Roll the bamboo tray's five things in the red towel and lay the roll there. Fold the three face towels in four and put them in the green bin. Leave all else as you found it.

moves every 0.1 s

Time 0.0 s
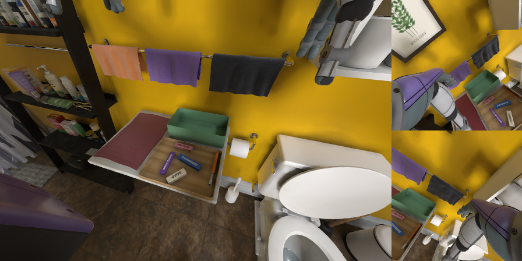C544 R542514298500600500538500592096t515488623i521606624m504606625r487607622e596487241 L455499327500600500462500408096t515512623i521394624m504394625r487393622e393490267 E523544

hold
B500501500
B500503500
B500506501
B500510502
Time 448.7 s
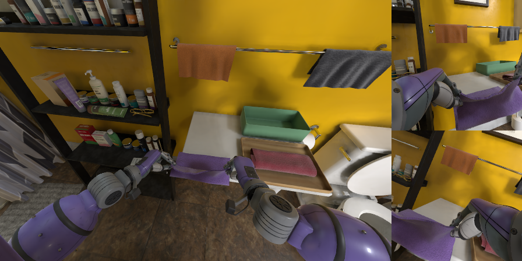C545 R528614313479589541514461591000t517540625i526552626m504546625r490543556e603579237 L473617320560576523486539409000t516460626i526451625m508452625r490457555e396589227 E509545

R502508517492501499500 L502508514492500502500
R503508516491501499500e496495518 L502507513492500502500
R502509515491501498500e496495519 L502507512492500501500
R502508515491501498500 L502507512492500501500
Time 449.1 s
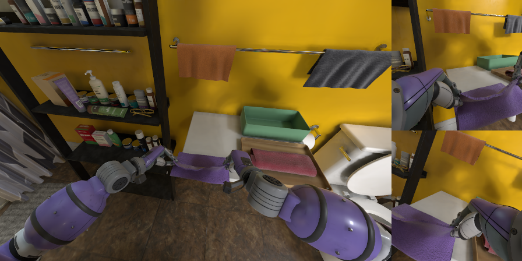C545 R529618319482594529514473595000t517540625i526552626m504546625r490543556e601578245 L474621326559580514486527405000t516460626i527451625m508452625r490457555e397590236 E509545

R501508515491501499500 L502507512491500501500
R502508515491501498500 L502506512491500502500
R502509514491500498500 L501506512491500502500
R502508514491500498500 L501506512491500501500
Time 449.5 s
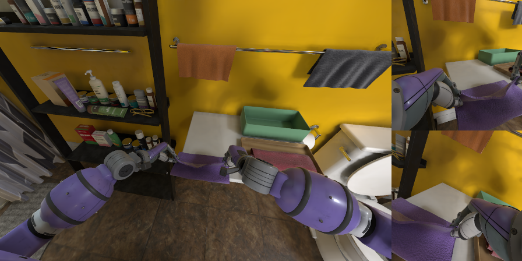C545 R530621324484597518515484598000t517540625i526552626m504546625r490543556e598577252 L475623330557582505485516402000t516460626i527451625m508452626r490457555e399590245 E509545

R502508514491500499500 L502506511491500501500
R502507514490500499500 L502506510491500502500
R502506513491500499500 L502505509491500502500
R502505512491500499500 L501504510492500501500
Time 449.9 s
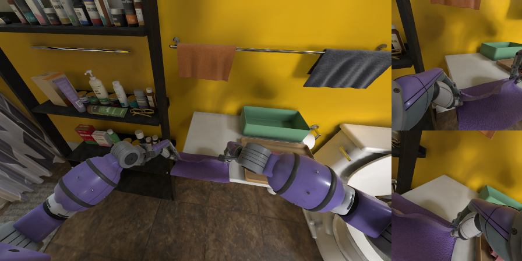C545 R531625330486599503515499599000t517540625i526552626m504546625r490543556e595576258 L475626334555583492485501401000t516460626i527451625m508452626r490457555e401590253 E509545

R502505512491500499500 L501504509492500501500
R501505512491500500500 L501504509491500502500
R502505511492500500500e492493514 L501504508492500502500
R502504510493500499500 L502503508493500501500
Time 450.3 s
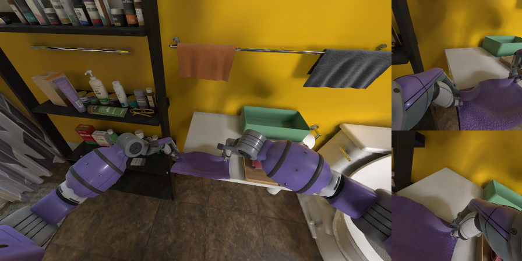C545 R531627335486599490515512598000t517540625i526552626m504546625r490543556e591574264 L476628338554582482485488402000t516460626i527451625m508452626r490457555e404590260 E509545

R501503507495500499500 L501502506495500501500
R500502504496500500500 L500502503496500501500
L500501501
R500500501
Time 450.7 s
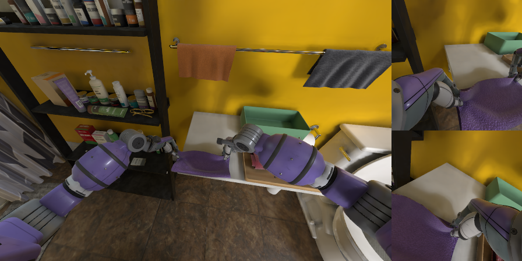C545 R532628337487598484515518597000t517540625i526552626m504546625r490543556e589573267 L476629339553582477485483403000t516460626i527451625m508452626r490457555e406590263 E509545

hold
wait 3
Rt500519492i496491496m501494496r500500501 Lt501480493i495508497m498506496r500500501
R501500500t499505497i498502499m502506499r500499504 L499500501t500495497i497498500m499495499r500501505
R502500501t498488499i499513500m502519501r500499505 L498500502t499512499i499485501m499481501r500502508
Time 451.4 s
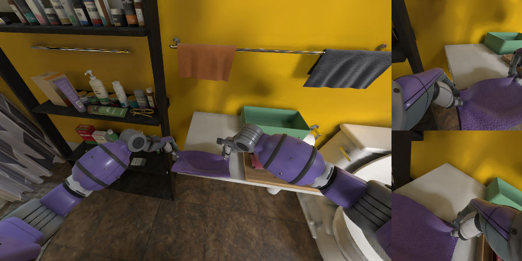C545 R532628337487598484515517597000t517540625i525553626m504547625r490543556e589573267 L476629339553582477485483403000t516460626i526450626m507452626r490457556e406590263 E509545

R502500502t498482499i499513499m501522501r500497507 L498500502t499518499i499484500m499483500r500501507
R502500502t497480500i499517499m501520500r500498507 L498500502t499518499i500481499m499481499r500501505
Rt499490500i499510499m500510499r500499505 L498500502t500510499i499488498m499491499r500501503
R501500501t500497500i500505500m500503500 L498500502t500503500i499494499
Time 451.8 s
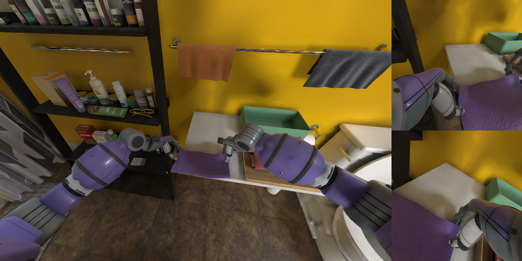C545 R533628337487598484515517597033t515523624i524570625m506571625r490540565e589573267 L476629340553582477485483403031t515477624i524431626m506430625r490459564e406589264 E509545

R502500502 L498500502r500500501
Rt500501500i500499500 L498500502
R502499501 L498499502m500501500
R502499501 L498499502
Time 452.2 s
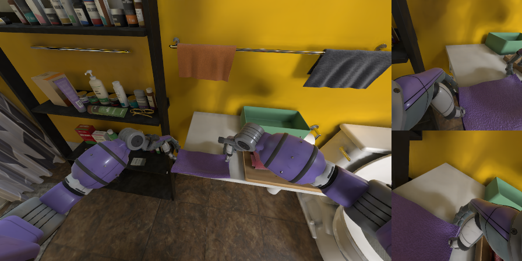C545 R533628338487598484515517597035t515522624i524571625m506572625r490540566e589572267 L475629341553582477485483403035t515478624i523428625m506428625r490460566e406589264 E509545

R502500502 L498500502
hold
R501500501 L499500501
hold
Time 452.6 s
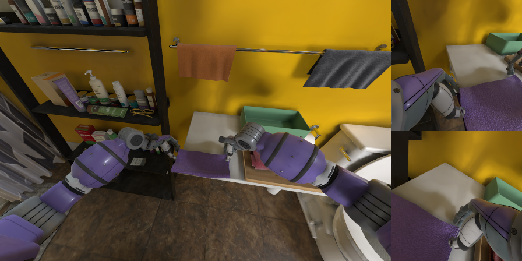C545 R534628339487598484515517597034t515522624i524571625m506572625r490540566e589572267 L474629342553582477485483403034t515478625i523428625m506429625r490460566e406589264 E509545

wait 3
R500499500t500497500i500503500m500503500 L499500500t500503500i500497501m500496501
R501497500501500500500t500495500i500505500m500505500 L498499501501501500500t500505500i500496501m500495501
R502494500502500500500 L497497502502502500500t500504500i500496500
R503493500502500499500 L495495503502503501500
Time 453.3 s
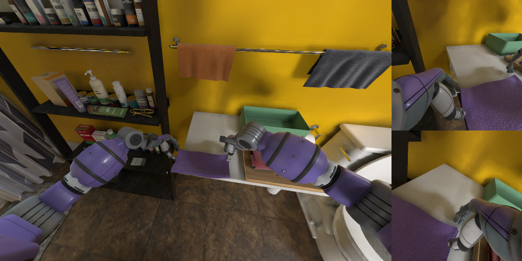C545 R535627339487598486515516598043t515518624i524576625m506576625r490540566e590572267 L473628342553582478483484403042t515482625i523425626m506425626r490460566e406588264 E509545

R503491500503500499500 L493494503503504501500
R504489500504500499500 L492494504504505501500
R503489498504500500500 L492493504504507502500
R502489496505500500500 L493492503504509502500
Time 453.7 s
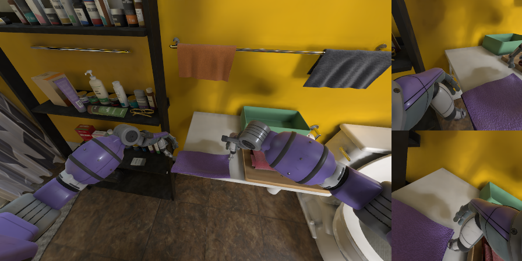C545 R536623339488599491515511598044t515517624i524576625m506577625r490540566e592571265 L470626344549584478476488404043t515482624i523424625m506424626r490460566e404586266 E509545

R501491494506500499500 L495492502505511503500
R500493493507500498500 L496493501506513503500
R499495491508500498500 L497493500507515503500
R499495490509500499500 L497493499507516503500
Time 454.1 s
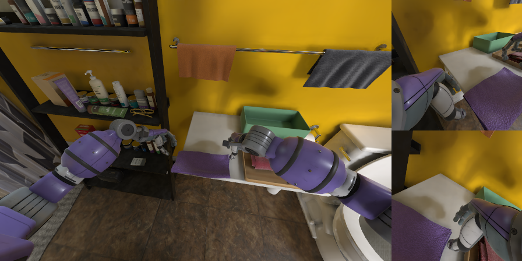C545 R536620337490599500515502599044t515517624i524576625m506577625r490540566e595572262 L468623344542588477462494408043t515482624i523424625m506424626r490460566e402583268 E509545

R499495490509500499500 L497492500507515503500
R498496490509500499500e507501491 L497492500507515503500
R498496490508500499500e506501491 L497493499507515503500
R498496490508500499500e505503490 L497493499508516502500
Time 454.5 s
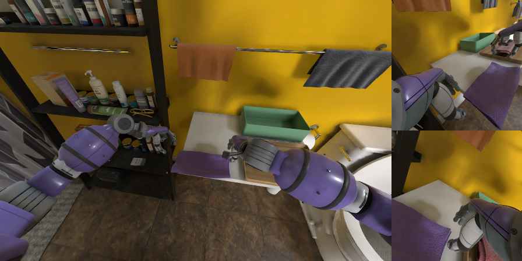C545 R535617332492599514515487598044t515517624i524576625m506577625r490540566e598572257 L466620344532592478440502420043t515482624i523424625m506424626r490460566e402581270 E509545

R498496489509500498500 L498493499508516501500
R497498488509500498500 L498494498508515501500
R496500487509500498500 L499495498508515501500
R495501487509500498500 L500497497508515500500
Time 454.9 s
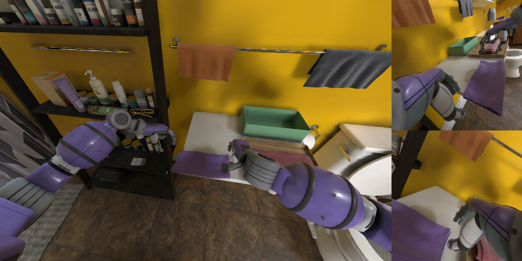C545 R534616328494596527515474595044t515517624i524576625m506577625r490540566e599575252 L465617343526595483423510436043t515482624i523424625m506424626r490460566e401580271 E509545

R494502486509500498500 L501499496508516499500
R493504484509500498500 L502500496508516499500
R493505484509501498500 L502500496508515499500
R493505484509501498500 L502500496508515498500
